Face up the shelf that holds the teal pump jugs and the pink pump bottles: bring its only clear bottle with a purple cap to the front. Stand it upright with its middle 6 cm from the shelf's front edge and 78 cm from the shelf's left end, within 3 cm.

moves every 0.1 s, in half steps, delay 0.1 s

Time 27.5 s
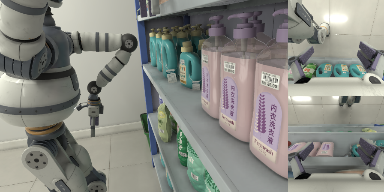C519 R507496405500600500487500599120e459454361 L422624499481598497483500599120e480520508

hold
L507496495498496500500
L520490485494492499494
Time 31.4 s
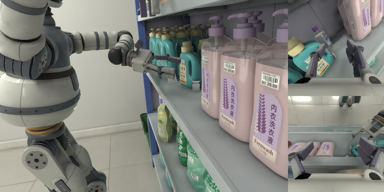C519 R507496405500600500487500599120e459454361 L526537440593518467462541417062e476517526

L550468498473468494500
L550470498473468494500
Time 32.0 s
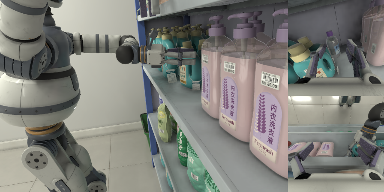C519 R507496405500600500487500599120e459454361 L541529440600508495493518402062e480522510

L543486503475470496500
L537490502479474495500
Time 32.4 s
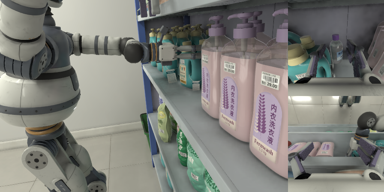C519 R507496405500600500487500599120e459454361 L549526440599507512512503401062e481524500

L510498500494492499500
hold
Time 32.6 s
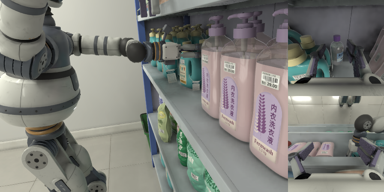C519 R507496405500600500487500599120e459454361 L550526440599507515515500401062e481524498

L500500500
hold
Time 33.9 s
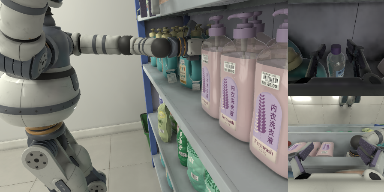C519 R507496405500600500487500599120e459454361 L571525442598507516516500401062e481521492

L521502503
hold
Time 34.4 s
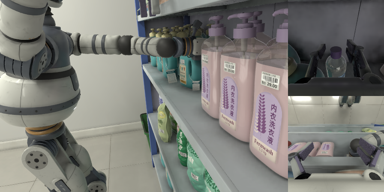C519 R507496405500600500487500599120e459454361 L575525443598507516516500401062e481521490

L500500500500500500460
L500500500
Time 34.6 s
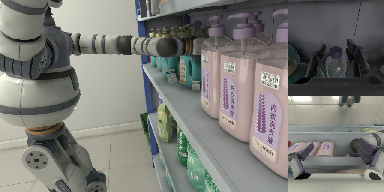C519 R507496405500600500487500599120e459454361 L575525443598507516516500401058e481521490

L500500500500500500471
hold
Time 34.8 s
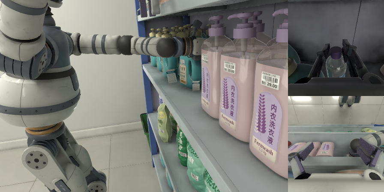C519 R507496405500600500487500599120e459454361 L575525443598507516516500401029e481521490

L500500500
L500496498
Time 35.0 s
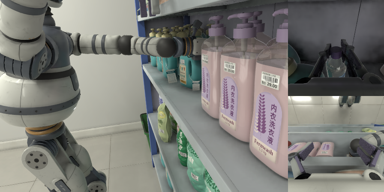C519 R507496405500600500487500599120e459454361 L575525443598507516516500401029e481521490

L499492496
L496488490
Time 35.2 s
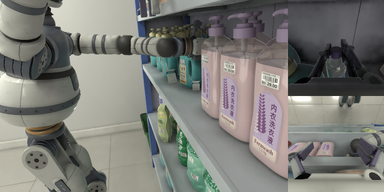C519 R508496405500600500487500599120e460455361 L575525443598507516516500401028e481520490

L494486489
L494490491
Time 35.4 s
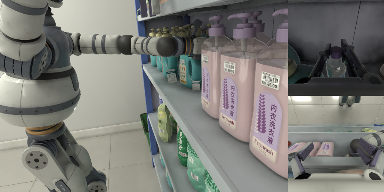C519 R508496405500600500487500599120e459454361 L575524442598507516516500401028e481520489

L497494496
hold
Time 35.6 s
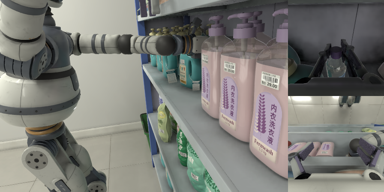C519 R507496405500600500487500599120e459454361 L574523441598507516516500401028e481519489

hold
L484498488500506498500
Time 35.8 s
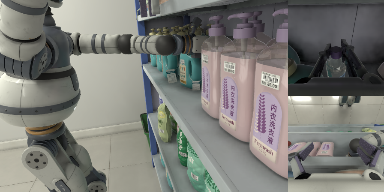C519 R508496405500600500487500599120e459454361 L574523441598507516516500401028e481519489

L466498475500514500500
L439500459500522500500
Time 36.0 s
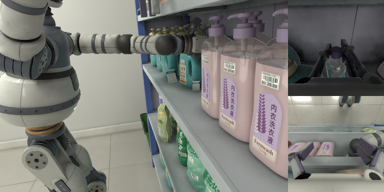C519 R508496405500600500487500599120e459454361 L574523441599507515515500401028e481519490

L421500452500528500500
L403500449500530500500
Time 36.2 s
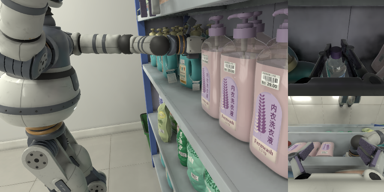C519 R508496405500600500487500599120e459454361 L568523437599507508508500400028e481520493

L391500453500530500500
L386500459500530500500
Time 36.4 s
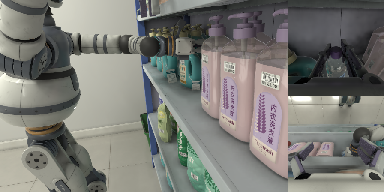C519 R508496405500600500487500599120e459454361 L559523432600507497497500400028e481521498

L389500465500528498500
L404500471500522498500
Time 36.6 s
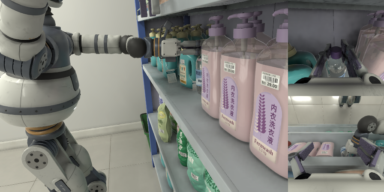C519 R508496405500600500487500599120e459454361 L548523428599507488487500401028e481521502

L426504477500516500500
L455510487500510500500
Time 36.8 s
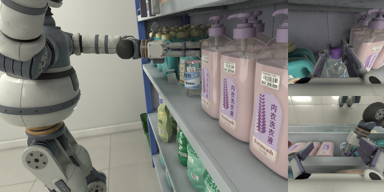C519 R507496405500600500487500599120e459454361 L536523425597507478478500402028e481522505

L479514493
L496510499500502500500
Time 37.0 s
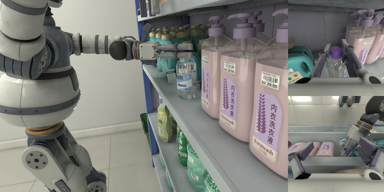C519 R507496405500600500487500599120e459454361 L533524423597507475475500403028e481523505

L498504498
hold
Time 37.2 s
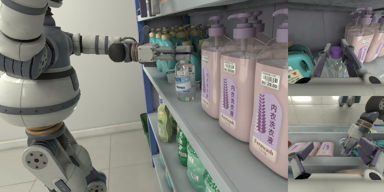C519 R508496405500600500487500599120e459454361 L532525423596507475475500403028e480523505

hold
L500502500
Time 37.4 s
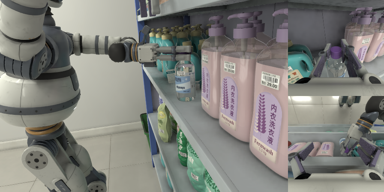C519 R507496405500600500487500599120e459454361 L532525423596507474474500403028e480523505

L500502500500500500538
hold
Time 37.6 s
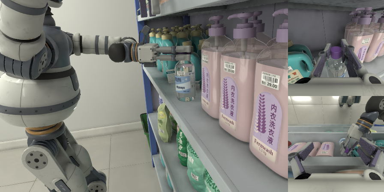C519 R508496405500600500487500599120e459454361 L532525423596507474474500403028e480523505

hold
hold
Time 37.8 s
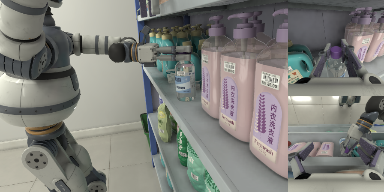C519 R507496405500600500487500599120e460454361 L532525423596506474474500403029e480523505

hold
hold
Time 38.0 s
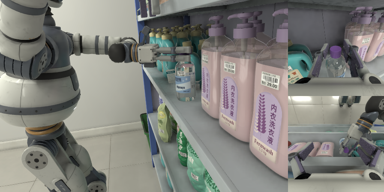C519 R508496405500600500487500599120e460455361 L532526423596507474474500403055e480524505

L500500500
hold
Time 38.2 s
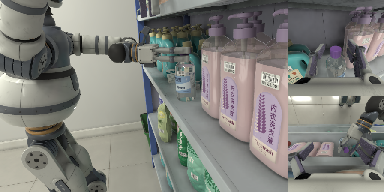C519 R507496405500600500487500599120e459454361 L532525423596507474474500403067e480524505

L490500502
L473498506
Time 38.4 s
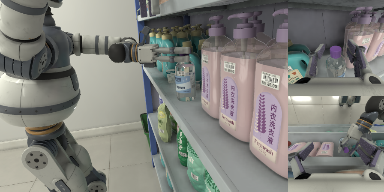C519 R508496405500600500487500599120e459454361 L532526423596507475474500403067e480524505

L448498514501502504500
L424498520501502506500
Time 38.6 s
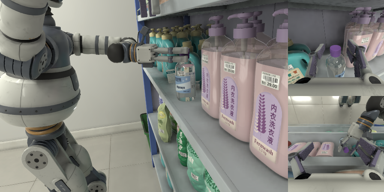C519 R508496405500600500487500599120e459454361 L529525424596507474474500403067e480524506

L411498524504504510500
L408502523504506514500
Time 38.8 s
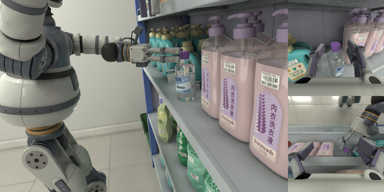C519 R508496405500600500487500599120e459454361 L521525426596509473473500404067e480524508

L424502518504506514500
L447504512504504512500
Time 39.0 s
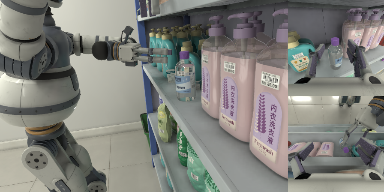C519 R507496405500600500487500599120e459454361 L512525428595514471470500405067e480524509

L471502507503502508500
hold
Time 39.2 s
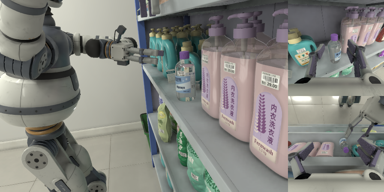C519 R507496405500600500487500599120e459454361 L508526429594517470469500405067e480524509

hold
L500500500
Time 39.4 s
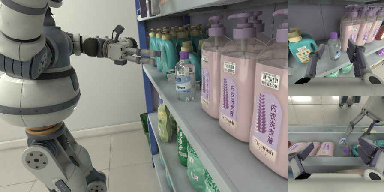C519 R507496405500600500487500599120e459454361 L507526429593519469469500405067e480524508

hold
hold
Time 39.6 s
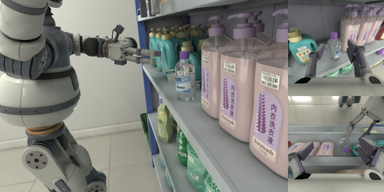C519 R507496405500600500487500599120e459454361 L507526430593519469469500405067e480524508

hold
hold
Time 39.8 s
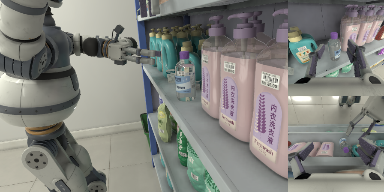C519 R507496405500600500487500599120e459454361 L507526430593519470469500405067e480524508

hold
hold
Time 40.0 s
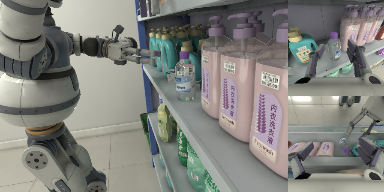C519 R507496405500600500487500599120e459454361 L507526430593519470469500405067e480524508

hold
hold
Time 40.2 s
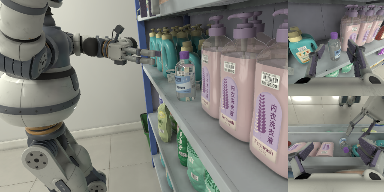C519 R507496405500600500487500599120e459454361 L507526429593519470469500405067e480524508

done
